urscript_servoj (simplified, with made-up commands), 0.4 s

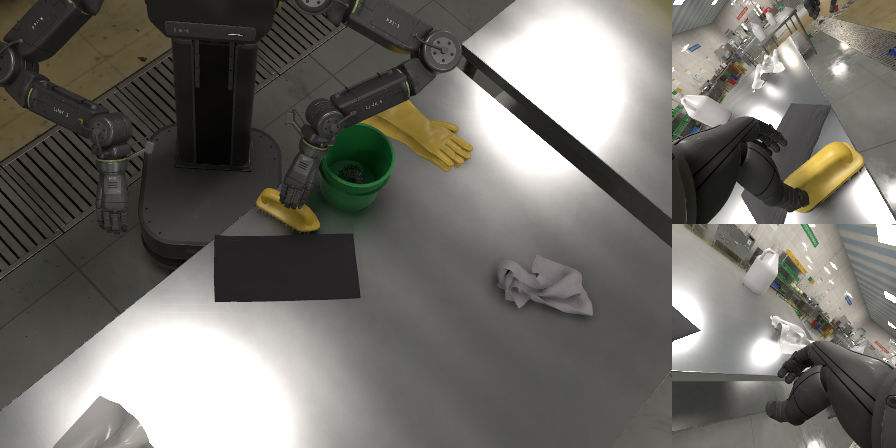R joints 30 48 -48 125 15 -72 56, 498 -167 160, 21 2 -98, 97 8 21, 32, tips 13 17 104, 18 62 105, 3 62 105, -11 62 102, -23 64 92. L joints 35 73 -64 137 34 -55 46, 386 200 134, 0 1 -100, -90 44 0, 60, tips 12 -3 104, 18 -75 106, 3 -76 105, -11 -76 102, -23 -75 92. Torso joints 791. Camera 1313 61 1811, -45 13 -89, 1 99 13
right: servoj([0.5157, 0.8412, -0.8407, 2.1833, 0.2623, -1.2632, 0.9741])
right: rq_move(154)
right: set_thumb([0.013, 0.017, 0.104])
right: set_index([0.018, 0.062, 0.105])
right: set_middle([0.003, 0.062, 0.105])
right: set_ring([-0.011, 0.062, 0.102])
right: set_little([-0.023, 0.064, 0.092])
left: servoj([0.6081, 1.2672, -1.1094, 2.3850, 0.5963, -0.9512, 0.7996])
left: rq_move(65)
left: set_thumb([0.012, -0.003, 0.104])
left: set_index([0.018, -0.075, 0.106])
left: set_middle([0.003, -0.076, 0.105])
left: set_ring([-0.011, -0.076, 0.102])
left: set_little([-0.023, -0.075, 0.092])
set_torso([0.791])

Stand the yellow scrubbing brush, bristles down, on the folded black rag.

right: servoj([0.5242, 0.8498, -0.8345, 2.1811, 0.2833, -1.2644, 0.9632])
right: set_index([0.017, 0.061, 0.105])
right: set_ring([-0.010, 0.063, 0.102])
left: servoj([0.6467, 1.2681, -1.1517, 2.3930, 0.5934, -0.9469, 0.8051])
left: rq_move(66)
left: set_index([0.018, -0.076, 0.105])
left: set_middle([0.003, -0.075, 0.105])
left: set_ring([-0.011, -0.077, 0.102])
left: set_little([-0.024, -0.077, 0.091])
set_torso([0.790])
